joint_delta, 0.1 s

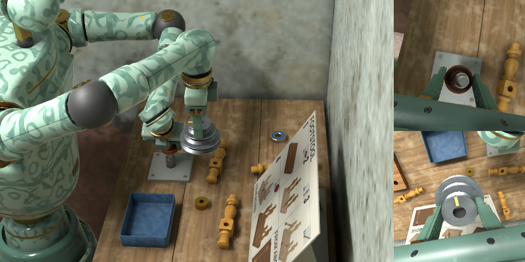R joints 136 22 -112 89 -89 101 -153, 514 -101 1074, -1 1 -100, 0 100 1, 56. L joints 102 10 -111 107 130 -123 46, 402 103 847, 2 50 -87, 100 -6 -1, 46. Torso joints 258. Base. Camera 659 -1313 1992, -10 79 -61, 100 8 -5

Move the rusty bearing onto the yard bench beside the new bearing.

R500499500499500501499487 L542505516516552482507487 T501 B500500500
